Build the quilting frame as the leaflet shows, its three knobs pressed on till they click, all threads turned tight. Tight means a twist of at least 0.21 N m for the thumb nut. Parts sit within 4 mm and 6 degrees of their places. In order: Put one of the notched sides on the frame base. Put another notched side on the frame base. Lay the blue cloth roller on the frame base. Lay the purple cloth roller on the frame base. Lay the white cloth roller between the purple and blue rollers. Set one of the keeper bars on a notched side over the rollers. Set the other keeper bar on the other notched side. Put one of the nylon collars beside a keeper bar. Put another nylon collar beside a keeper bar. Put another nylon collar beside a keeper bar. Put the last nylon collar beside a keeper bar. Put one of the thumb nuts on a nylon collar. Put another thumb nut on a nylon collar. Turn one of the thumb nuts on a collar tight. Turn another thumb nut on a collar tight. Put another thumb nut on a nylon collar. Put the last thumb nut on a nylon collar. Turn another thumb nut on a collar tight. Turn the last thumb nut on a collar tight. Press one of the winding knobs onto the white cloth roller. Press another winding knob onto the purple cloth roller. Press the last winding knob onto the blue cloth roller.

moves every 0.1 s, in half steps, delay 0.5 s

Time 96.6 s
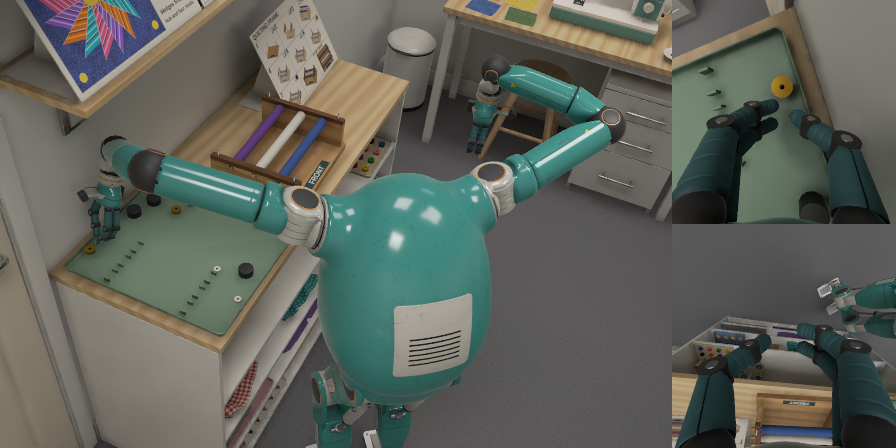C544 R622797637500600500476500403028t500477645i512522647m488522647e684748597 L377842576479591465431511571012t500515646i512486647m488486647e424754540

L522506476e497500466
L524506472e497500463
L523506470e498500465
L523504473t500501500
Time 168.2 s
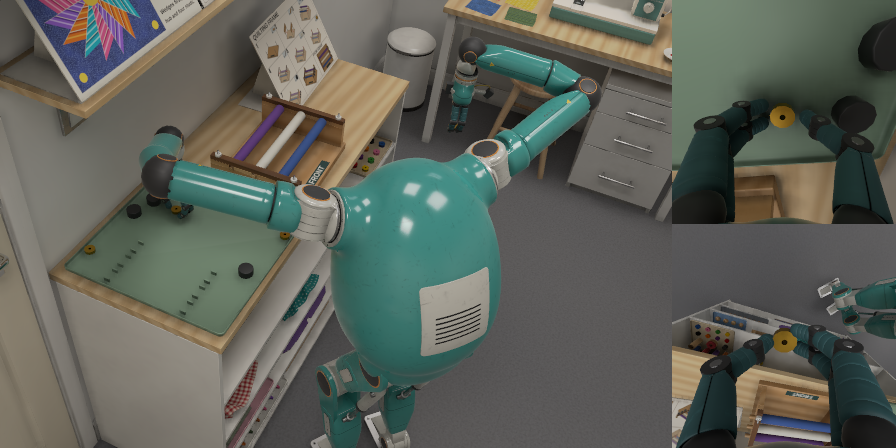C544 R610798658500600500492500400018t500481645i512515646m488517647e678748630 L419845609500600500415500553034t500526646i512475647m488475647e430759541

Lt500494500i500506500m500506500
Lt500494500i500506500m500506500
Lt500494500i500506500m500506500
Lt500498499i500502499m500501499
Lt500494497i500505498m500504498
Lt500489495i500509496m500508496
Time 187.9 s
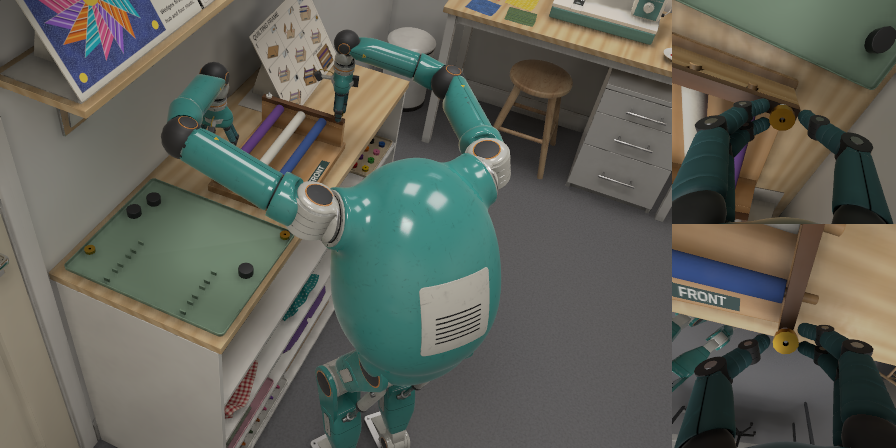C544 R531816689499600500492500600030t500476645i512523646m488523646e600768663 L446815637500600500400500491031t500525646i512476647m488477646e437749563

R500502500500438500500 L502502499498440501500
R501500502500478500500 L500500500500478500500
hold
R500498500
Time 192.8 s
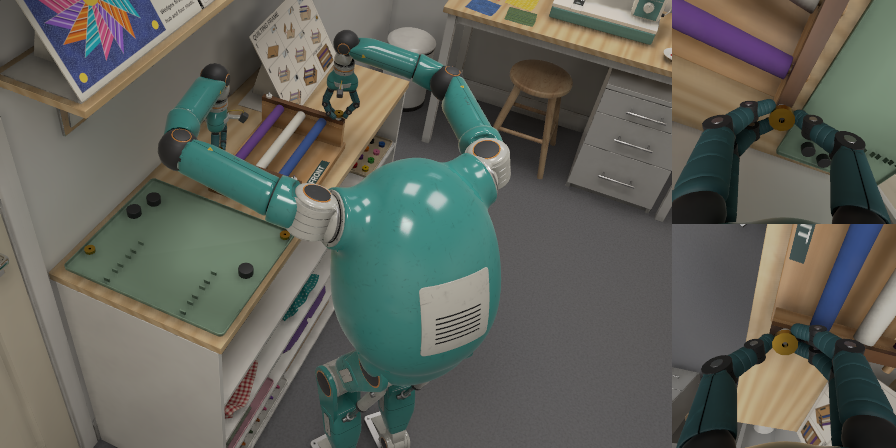C544 R531817689501600500400501508017t500482645i512516646m488517646e599768663 L446815637500600500499500400017t500517645i512483646m488484646e435758563

R499500503500486500500t500501500i500499500m500499500 L503496501500486500500t500499500i500501500m500501500
R501500502501452502500t500499500i500502500m500502500 L503498501500452500500t500502500i500498500m500499500
R501500502500416500500t500498500i500503500m500503500 L503498501500418500500t500503500i500497500m500498500
R499500503500398500500t500497500i500504500m500504500 L503498501500400500500t500503499i500496499m500496499
R498500501500394500500t500496500i500503500m500504500 L500500500500396500500t500504499i500495499m500495499e502490499
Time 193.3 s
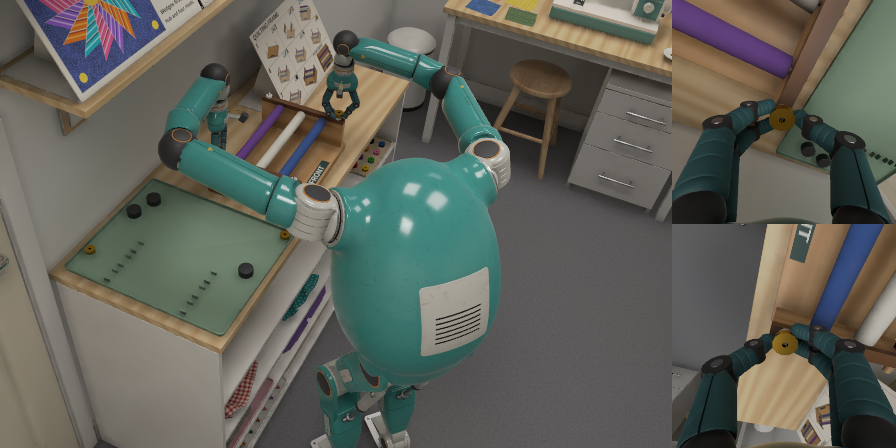C544 R531817689501600500400501507017t500482645i512516646m488517646e599768663 L446815637500600500500500400017t500517645i512483647m488483647e435757563

R498500501500394500500 L500502500500396500500t500504500i500496500
R500500500500396500500i500502500m500503500 L500502500501396502500
R498500501500396500500i500502500 L500500500501396502500
R498500501502396499500i500502500 L500500500500396500500
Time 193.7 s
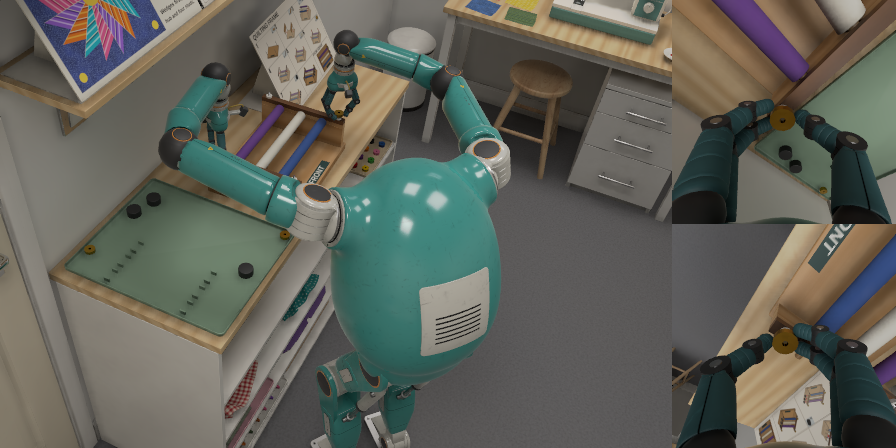C544 R531817690500600500410501455023t500479646i512519646m488520647e599768663 L446814637500600500550500413024t500521646i512480647m488480647e435757563

R498498501502394499500 L498500501500396500500e503490501
R500498500500394500500 L499500503500396500500
R500500500500396500500i500501500 L499498503500396500500
R499502498500396500500 L500500500500396500500
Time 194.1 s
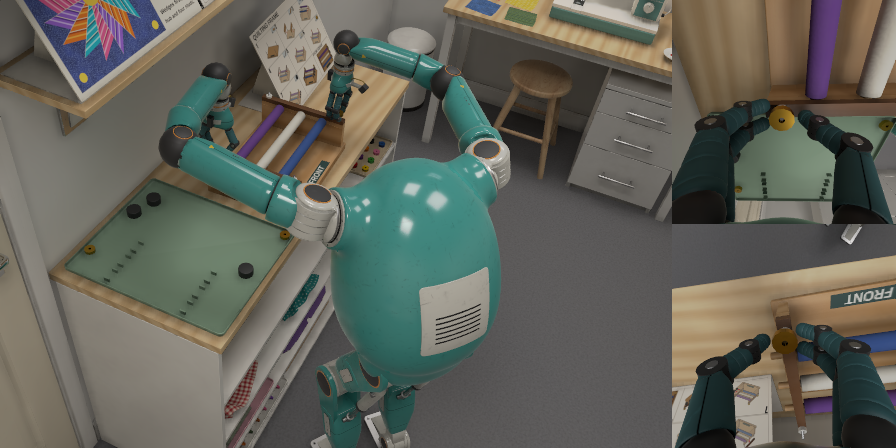C544 R531817690500600500469500405029t500476646i512521646m488523647e599768663 L447815637499600500596501473031t500525645i512476647m488476646e435756563

R497500499500396500500 L500500500500398500500
R497500499500394500500 L498500501500396500500e503490501
R499498498500394500500 L498500501500396500500
R501500497500394500500 L498500501501396502500
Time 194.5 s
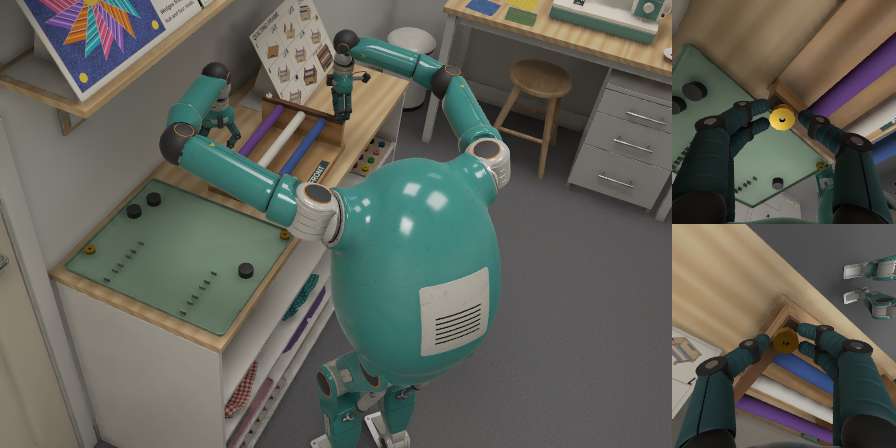C544 R531816690499600501545501411030t500476646i512523646m488524647e599768663 L446814637500600500587500549031t500525646i512476647m488476646e436754564

R502500499500396500500 L498500501498396501500
R500500500500396500500 L497500499500396500500
R500500500500396500500 L499500498500398500500e502488496
R501500497501396502500 L499500498500398500500
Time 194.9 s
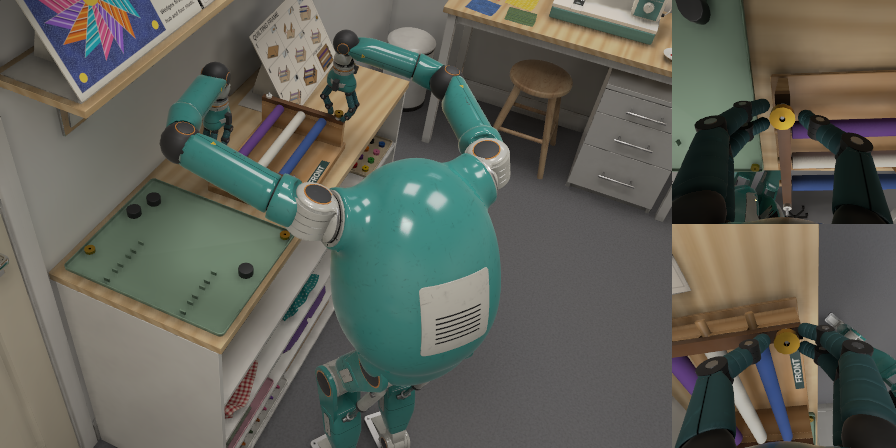C544 R530817690499600500595501469030t500476646i512523646m488524647e599768663 L446814638500600500528500596031t500525646i512476647m488476646e436753564

R501500497501396502500 L500498500501396502500
R502502499502396499500 L499502498498396501500
R502498499502394499500 L497498499500396500500
R502498499500396500500 L499500498500396500500
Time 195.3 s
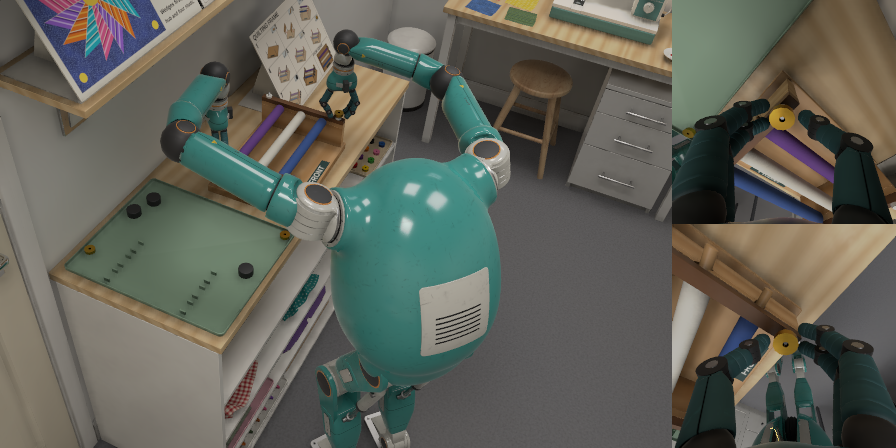C544 R530817689499600500589501545030t500476646i512523646m488524647e599768663 L446815637500600500453500588031t500525646i512476647m488476646e437752564

R501500502500396500500 L501500497500396500500e503484498
R501500502500394500500 L502500499500396500500
R503500501500396500500 L500498500501398502500
R501498502500396500500 L500498500501396502500
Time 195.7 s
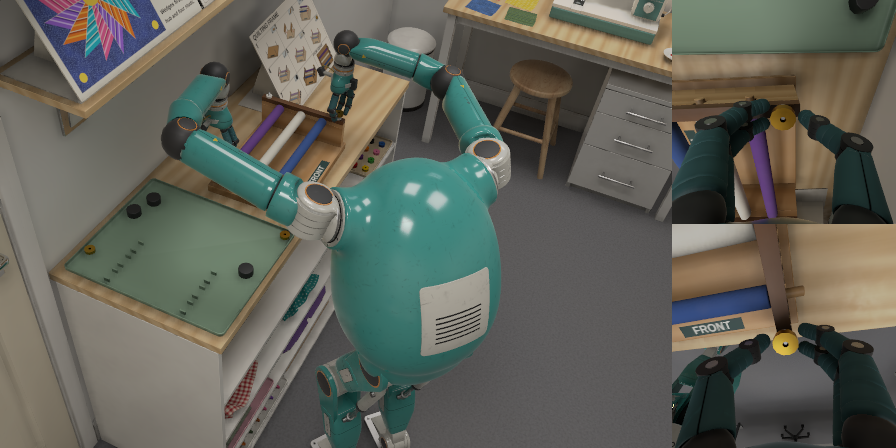C544 R530817689499600500531500595030t500476646i512523646m488524647e600767663 L445815637500600500404500529031t500525646i512476647m488476646e437750564

R501500502502396499500 L501500497500396500500
R500500500502402499500 L501502497500404500500
R500500500500438500500 L502500499500440500500
L500500500500478500500
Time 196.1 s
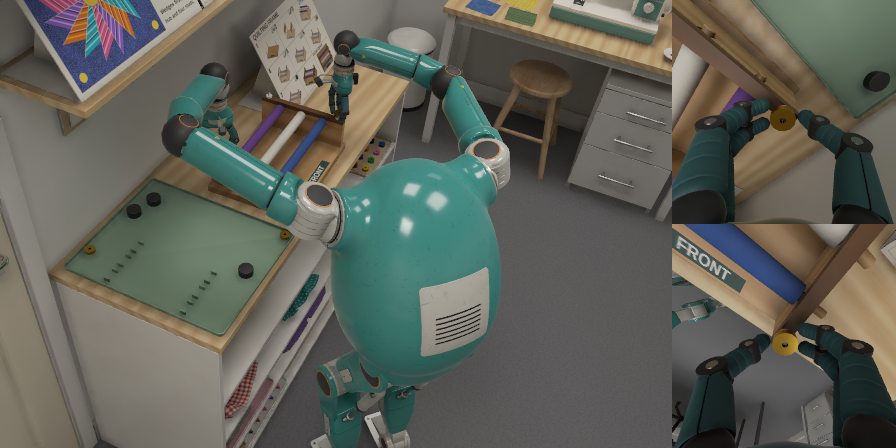C544 R531816689499600500455500589030t500476646i512523646m488524647e600768663 L446814637500600500411500454031t500525646i512476647m488476646e438748563

L500500500
R500500500500500500500
hold
hold
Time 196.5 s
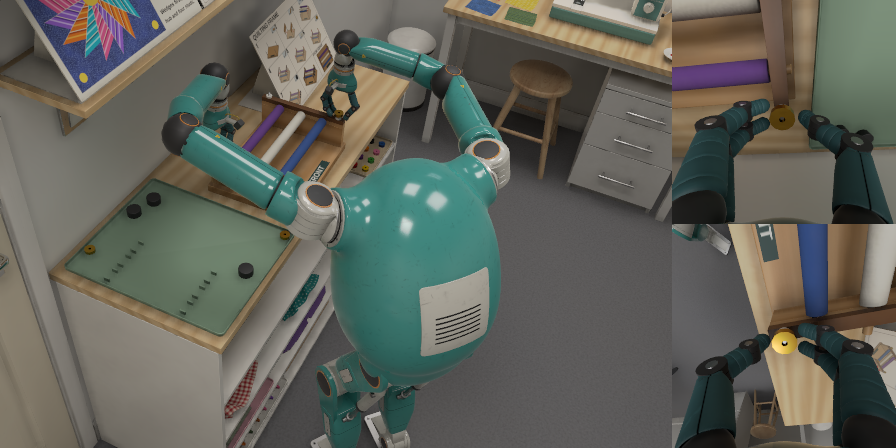C544 R531816689500600500410500543030t500476646i512523646m488524647e600768663 L446815637500600500457500410031t500525646i512476647m488476646e438747563

hold
hold
L500502500
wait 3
R500500500500502500500t500505500i500496500m500495500 L500500500500504500500t500495500i500505500m500504500
R500500500500508500500 L497500499500508500500
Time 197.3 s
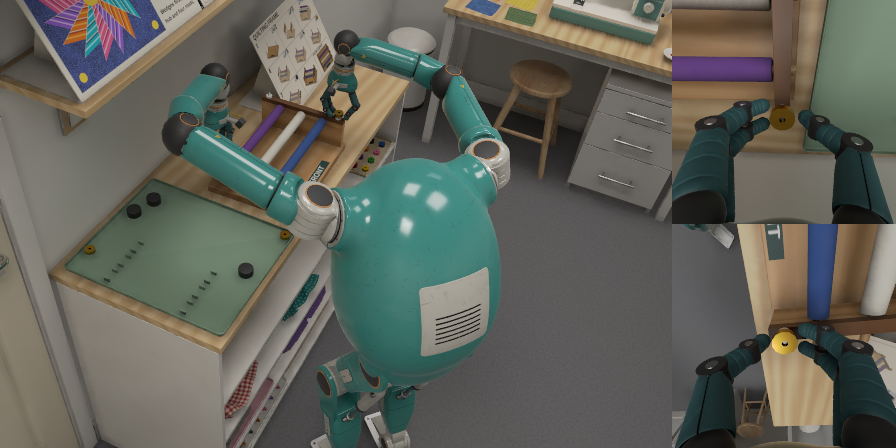C544 R531817689500600500409500542030t500476646i512523646m488524647e600768663 L446815637500600500458500409031t500525646i512476647m488476646e438747563

R500500500500516500500t500505500i500496500m500495500 L497500499500516500500t500495500i500505500
R500500500500528500500t500505500i500496500m500494500 L498500501500528500500t500495500i500505500m500504501
R499500498500560500500t500500499i500496500m500494500 L500500500499560498500t500495500i500501500m500504501
R499500498500592500500i500496501m500494500 L500502500499592498500t500497500m500504500e499504503
R499500498500608500500t500504499i500499500m500498499 L498502501500606500500t500499499i500502499m500501499
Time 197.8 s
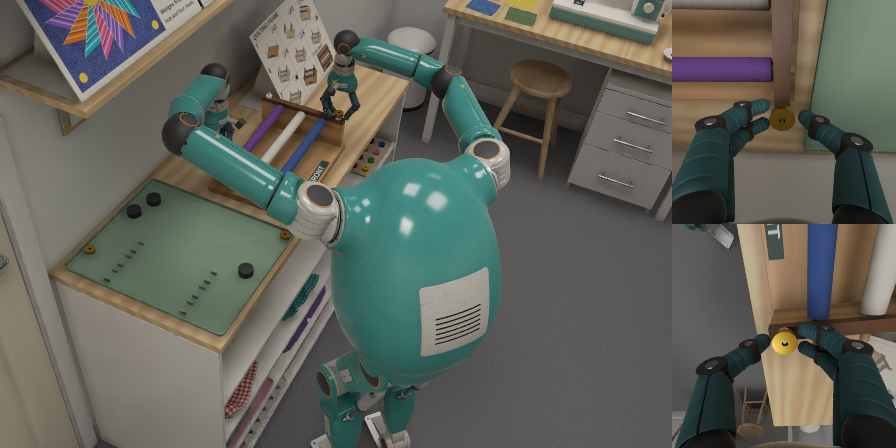C544 R531817689500600500410500544027t500478646i512522646m488522647e600768663 L446815637500600500456500410028t500523646i512478647m488478646e438747563

R499502498498610501500t500511497i500497498m500494497 L499500503500608500500t500495498i500507498m500505498
R499502498498610501500t500515495i500493496m500491495 L501500502500610500500t500489496i500510497m500508497
R498500501500612500500t500514495i500492497m500489496 L500500500500610500500t500486494i500511496m500510496
R498500501500610500500 L500500500500610500500m500510497e499504503
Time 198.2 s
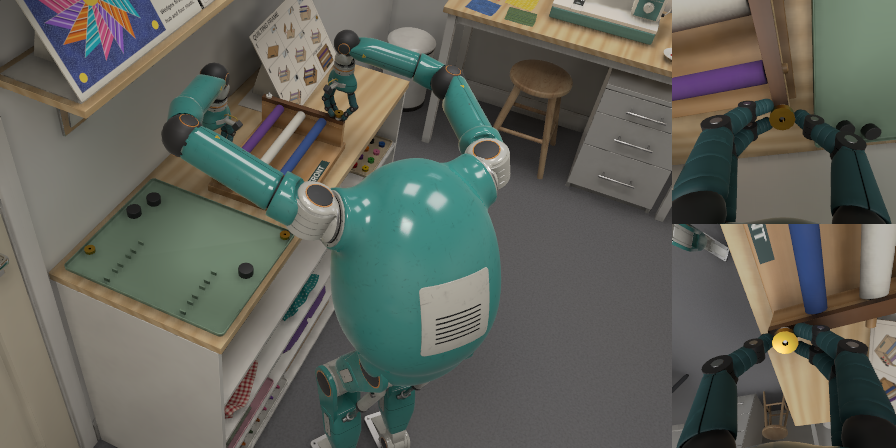C544 R531816689500600500430500572020t500480646i512518647m488517647e600767663 L446815637500600500429500430020t500518646i512481647m488481647e437748563

R498500501500610500500m500489496 L501500502500610500500t500487495i500510497
R498500501500610500500 L501500502500610500500
R498500501500610500500 L500500500500610500500t500489496i500508497m500508497
R499500503500612500500 L500500500500610500500t500490497i500507498m500507498
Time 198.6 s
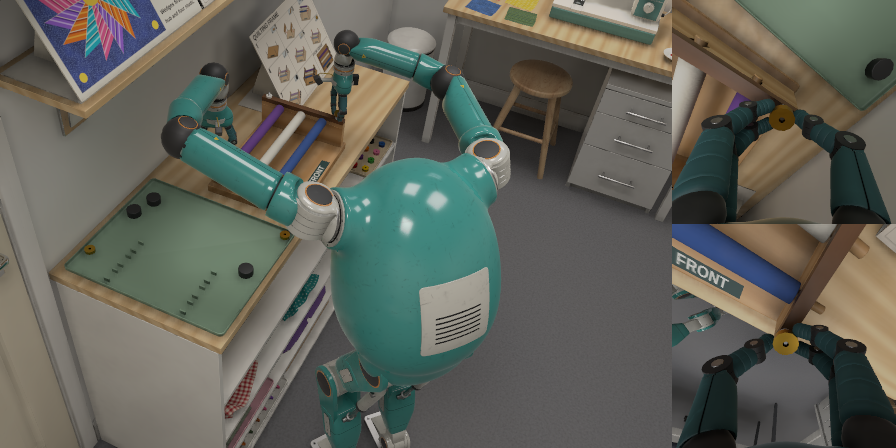C544 R531817689499600499505501600018t500483645i512517646m488517647e600768663 L445815637500600500400500504018t500518645i512483647m488483646e437750563

R501500502500610500500 L502498499500608500500t500489496i500508497m500508497e501500504
R500500500500610500500 L502500499500610500500t500488495i500509497m500509497
R500500500500612500500 L502500499500610500500t500487495m500510497
R500500500500610500500 L500500500500608500500
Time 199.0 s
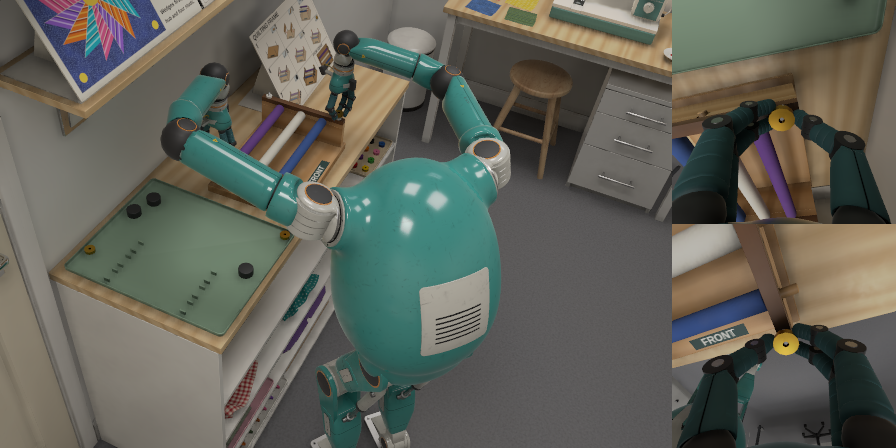C544 R530817689499600500583501556017t500483645i512517646m488517647e599768663 L446815638500600500443500582017t500517645i512483647m488483646e437752564

R500500500500610500500 L500500500500608500500
R500500500500610500500t500510497i500493498m500490497 L501500497500610500500t500491497i500506498m500506498
R500500500500610500500t500509497i500494498m500491497 L499500498500610500500t500490496i500508498m500508498e500498500
R500500500500610500500t500510497 L499500498498610501500t500488495i500509497m500508497
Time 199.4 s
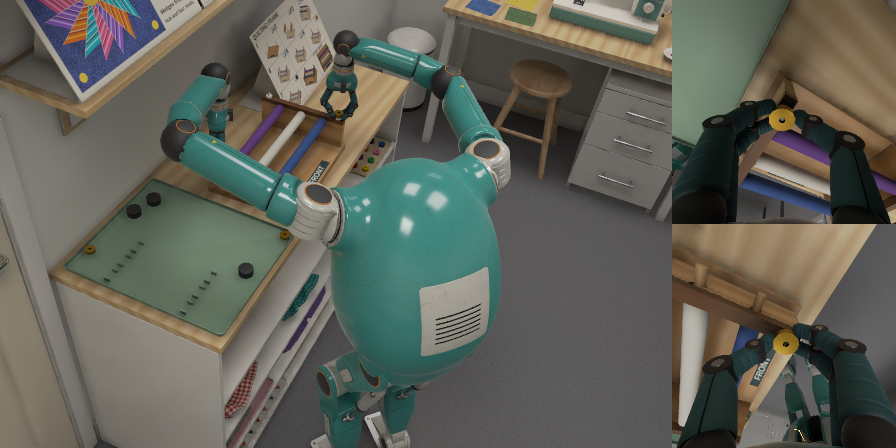C544 R530817690499600500599501486017t500483645i512517646m488517647e599768663 L446815638500600500511500599017t500517645i512483646m488483646e436753564

R500500500500610500500t500511496i500493498m500490497 L499500498500610500500t500487495m500509497
R500500500500612500500t500512495i500492497m500489496 L499500498499610498500
R500500500501612502500t500513495 L499500498499610498500i500509497
R500500500499610503500 L499500498500610500500
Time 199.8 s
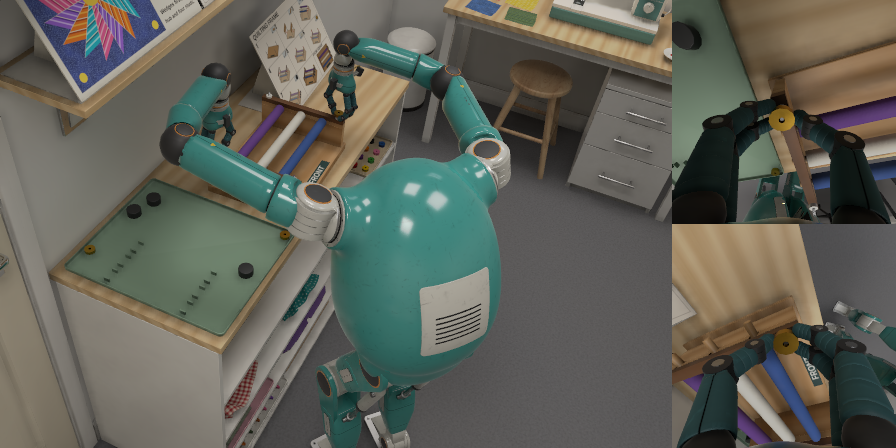C544 R531817690500600501557501418017t500482645i512517646m488517647e599768663 L446815637500600500580500560017t500517645i512483646m488483646e436754563

R500500500498610501500 L497500499500610500500e499502498
R499500498500612500500 L497500499500610500500
R499500498500612500500 L497500499500610500500
R499500498500610500500 L497500499500610500500
